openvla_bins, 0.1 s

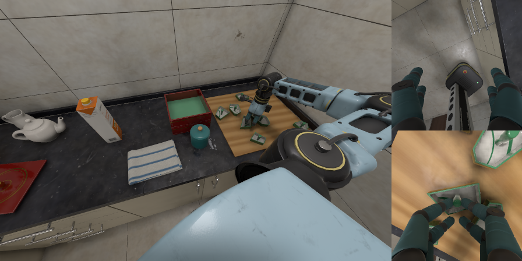R 288 -49 682, 0 63 78, 55 -65 52, 11, tips 18 -12 131, 19 14 130, -19 11 130, -19 -12 130. L -464 344 184, 0 62 78, 14 -78 61, 112, tips 19 66 131, 19 -66 131, -19 -66 131, -19 66 131. Base. Head -40 52. Camera 1299, 0 -62 -78

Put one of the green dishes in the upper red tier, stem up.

128 125 123 128 128 128 0 128 129 128 128 126 127 128 127 127 128 129 127 128 128 128 128 128 128 255 128 128 128 128 128 128 128 128 128 128 128 128 128 128 128 128 128
